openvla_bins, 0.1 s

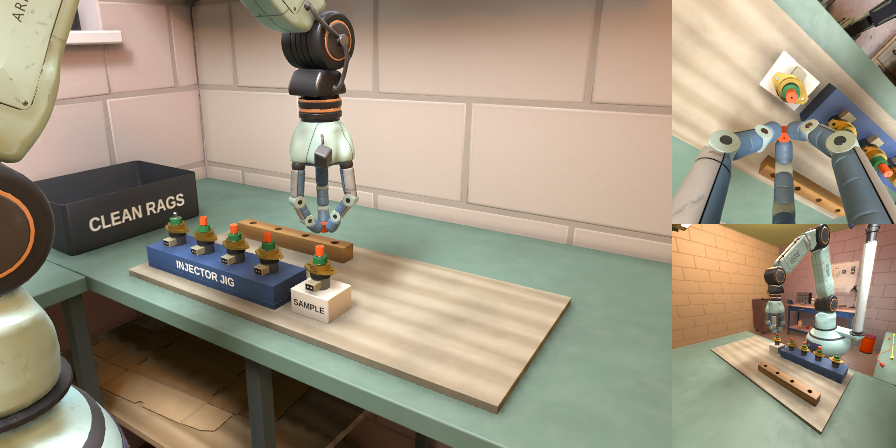R -18 -4 801, 2 95 32, -89 -13 44, 7, tips 0 -11 147, 10 6 147, -10 6 146. Base. Camera 398, -2 -94 -33

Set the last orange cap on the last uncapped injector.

112 124 137 128 128 128 0 128 128 128 128 128 128 128 128 128 128 128 128
